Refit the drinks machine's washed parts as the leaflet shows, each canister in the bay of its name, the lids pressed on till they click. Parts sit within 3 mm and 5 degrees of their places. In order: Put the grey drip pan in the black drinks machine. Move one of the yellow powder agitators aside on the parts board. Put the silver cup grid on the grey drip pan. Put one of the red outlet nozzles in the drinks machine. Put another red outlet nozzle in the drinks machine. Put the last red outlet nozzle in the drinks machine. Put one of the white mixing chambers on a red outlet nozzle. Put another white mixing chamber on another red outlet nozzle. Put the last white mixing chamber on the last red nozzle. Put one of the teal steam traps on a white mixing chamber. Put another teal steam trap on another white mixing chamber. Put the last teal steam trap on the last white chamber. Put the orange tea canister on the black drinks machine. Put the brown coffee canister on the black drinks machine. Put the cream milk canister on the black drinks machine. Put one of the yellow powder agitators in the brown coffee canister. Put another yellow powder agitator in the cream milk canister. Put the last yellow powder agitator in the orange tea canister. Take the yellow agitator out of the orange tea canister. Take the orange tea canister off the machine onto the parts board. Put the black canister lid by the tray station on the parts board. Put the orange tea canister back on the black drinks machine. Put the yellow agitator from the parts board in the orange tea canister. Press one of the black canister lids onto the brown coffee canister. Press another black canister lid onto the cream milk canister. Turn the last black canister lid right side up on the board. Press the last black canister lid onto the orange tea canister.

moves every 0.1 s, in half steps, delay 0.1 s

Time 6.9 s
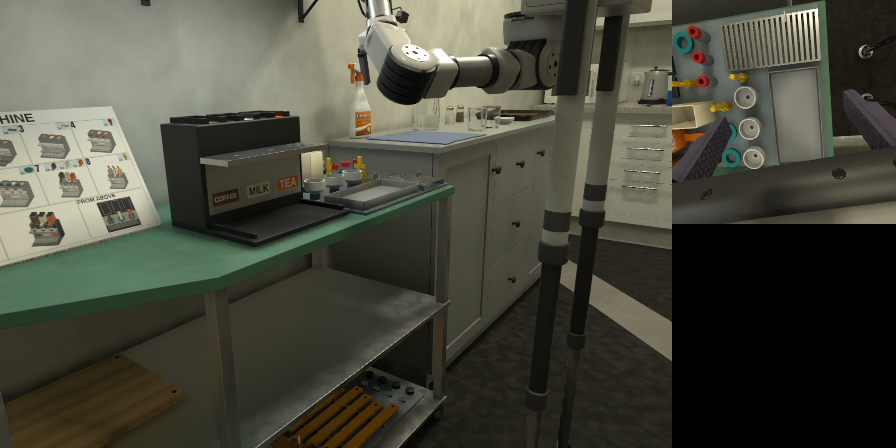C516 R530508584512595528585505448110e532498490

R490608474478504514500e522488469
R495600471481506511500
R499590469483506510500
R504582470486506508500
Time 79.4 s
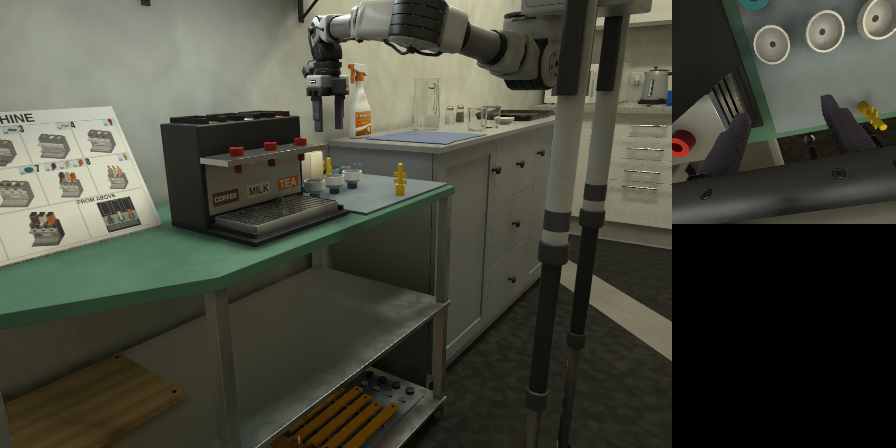C516 R494531572499600500561501579070e533476491

R534552586
R534556586
R533556584
R531556584502500499500
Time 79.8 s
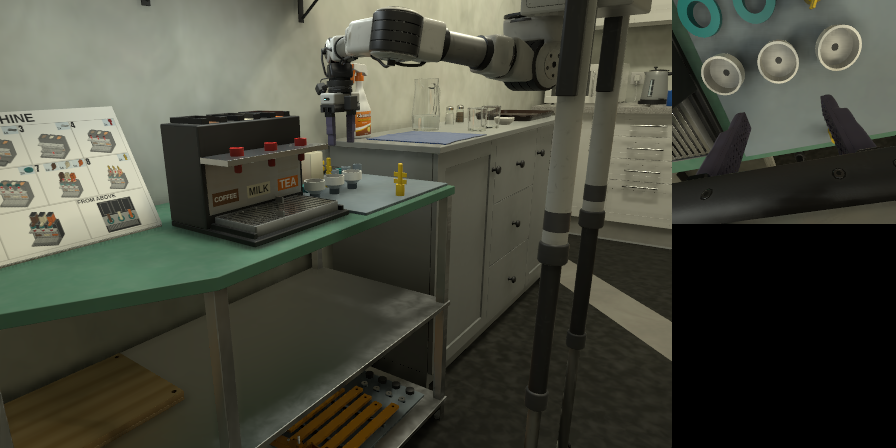C516 R501542590499600499561501579070e525481504

R527556581
R522548568
R519536551
R511518528
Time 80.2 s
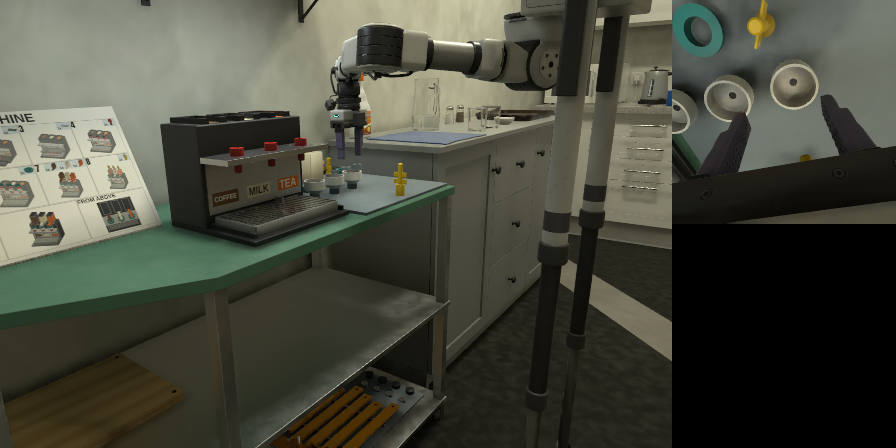C516 R506552605500600500561500579070e520486517

hold
hold
hold
R500516500
R500532500
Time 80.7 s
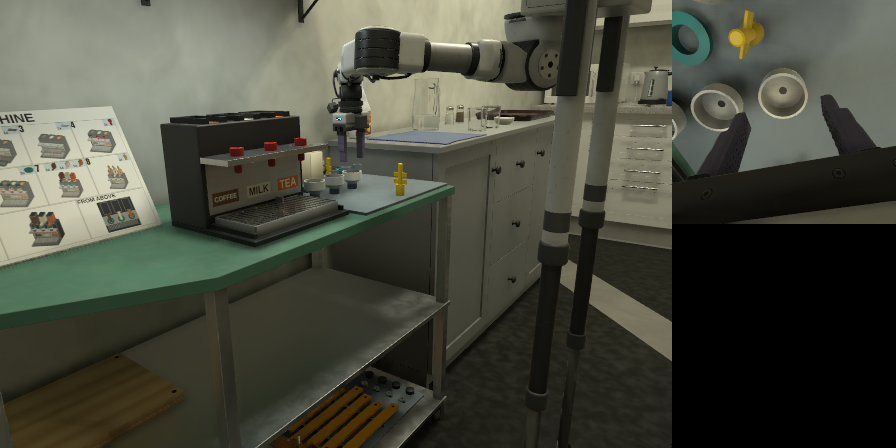C516 R507553606500600500561500579070e520487518

R498542501500502500500
R497544499
R499542498
R500536500
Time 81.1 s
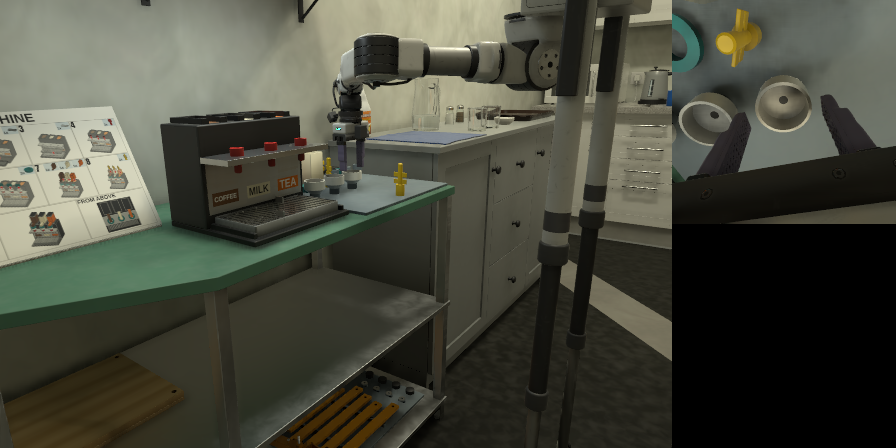C516 R506562606500600500562500579070e520491518

R500522500
R500508500
hold
R500500500500500500460
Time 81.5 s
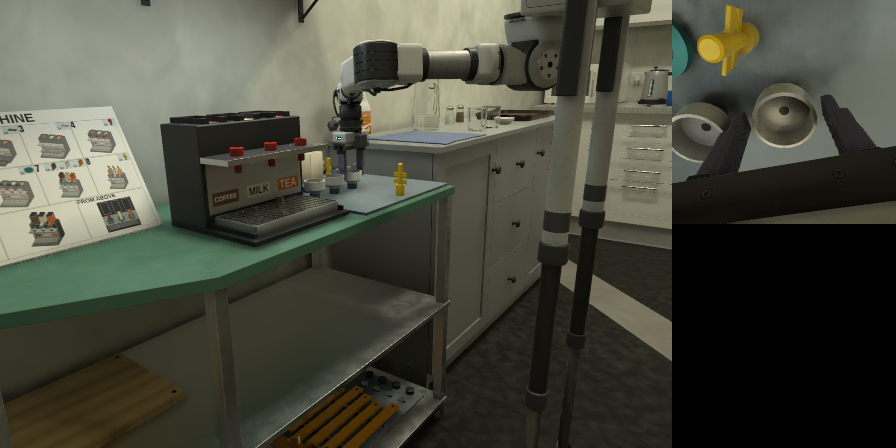C516 R506566606500600500562500579070e519492518

R500500500500500500460
R500500500500500500460
hold
R500500500500500500460
R500500500500500500490
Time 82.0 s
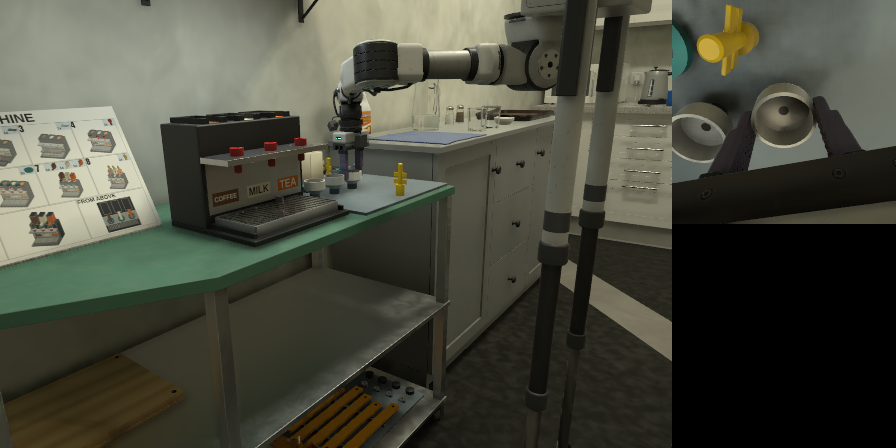C516 R506566606500600500562500579055e519492518

R500500500500500500490
R500500500500500500490
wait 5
R500478500
R498456497
R491438475
R484434451
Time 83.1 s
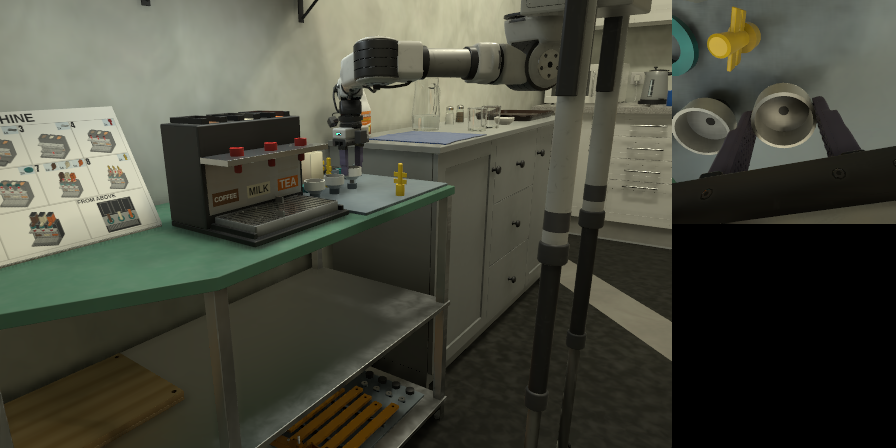C516 R506560605500600500562500579055e520488516

R475432431e524472436
R471434420
R470438414
R469440412
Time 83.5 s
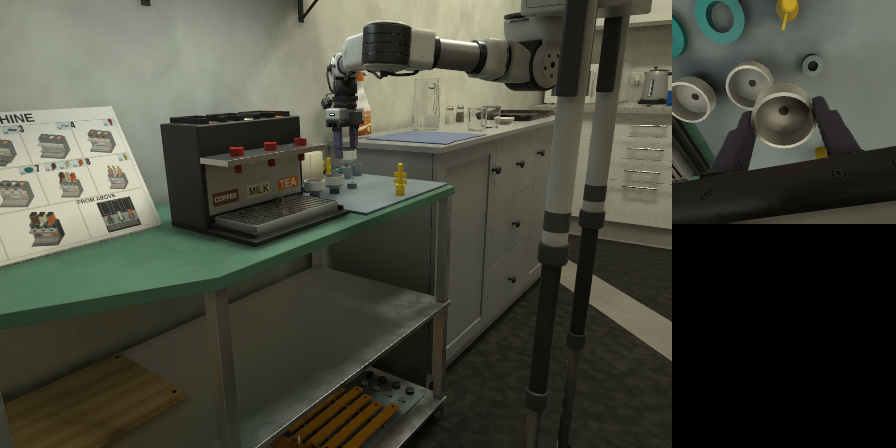C516 R501546590500600500562500579055e526482502

R467440408
R465442409
R465444409
R463444409
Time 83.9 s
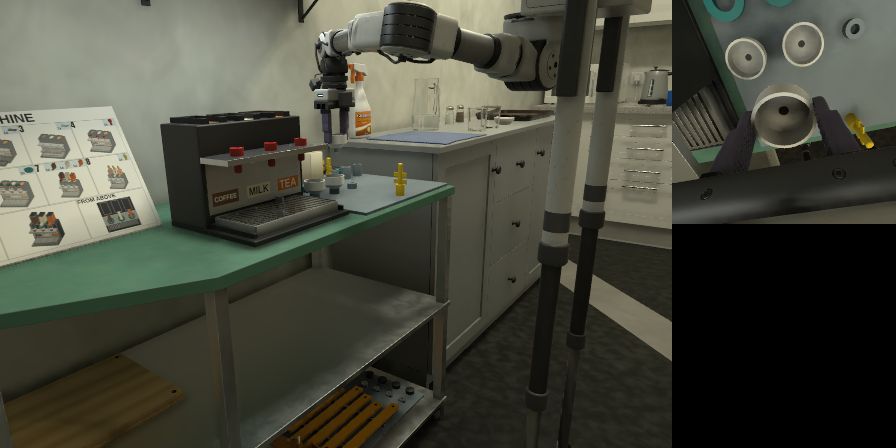C516 R494533571500600500562500579055e535477489

R459446411500498500500
R455450411
R450454411
R445460409
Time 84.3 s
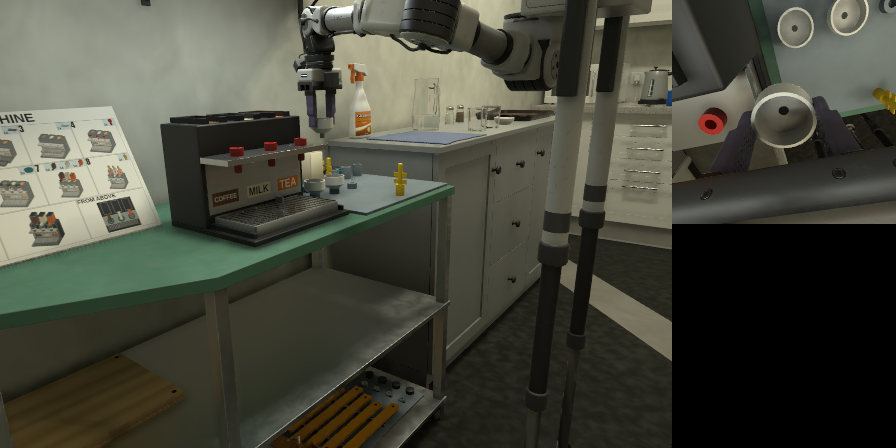C516 R486522552500600500561500579055e542473481

R440466410
R437474412
R434482411
R431488410
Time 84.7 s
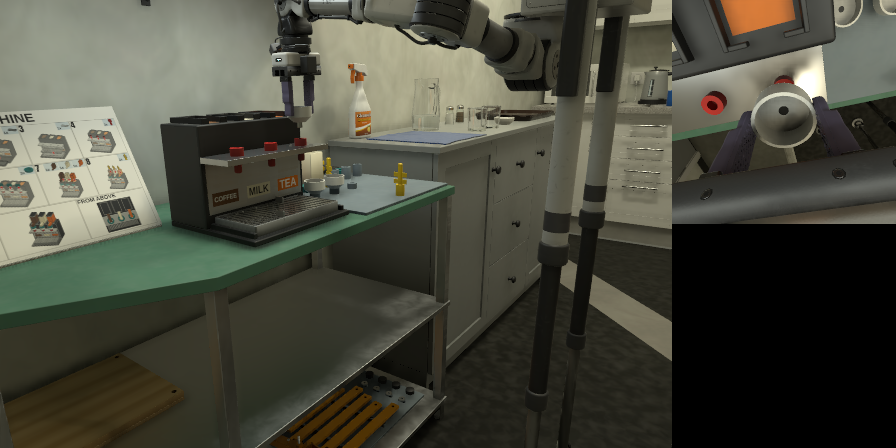C516 R474515533500600501561499579055e544472480

R430492411
R428498412
R428502412
R430504416
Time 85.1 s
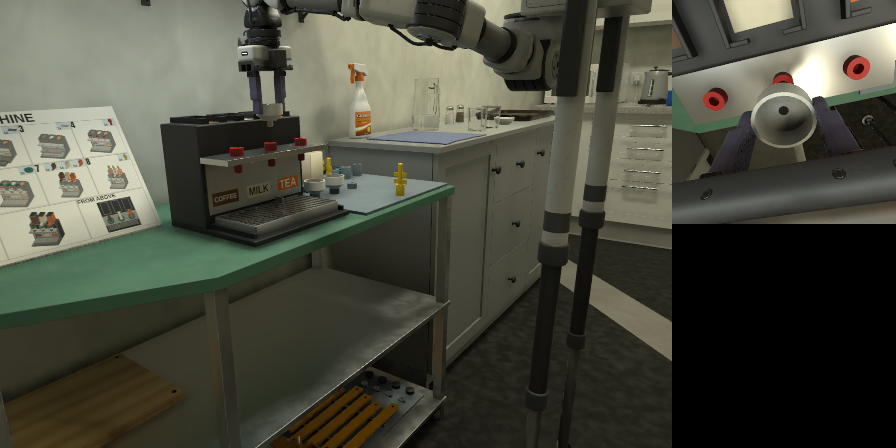C516 R459514514501600501561499579055e540473483

R441506428
R455506445
R474504471
hold
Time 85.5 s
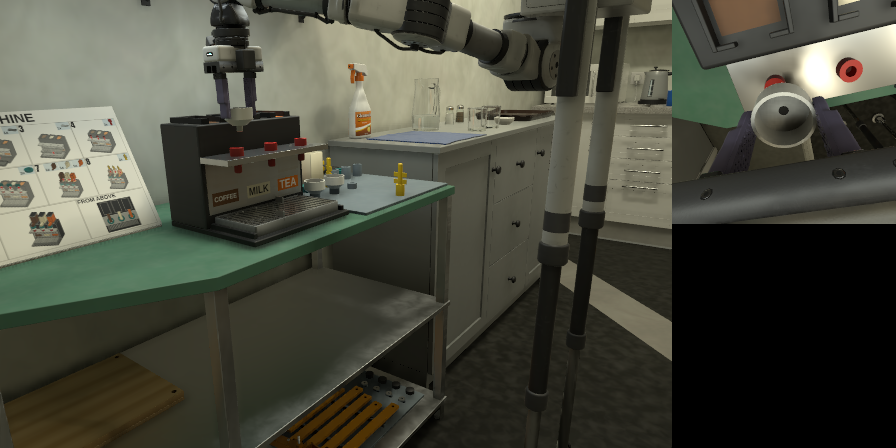C516 R448514500500600501561499579055e535474489

hold
hold
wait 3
R499502503
hold
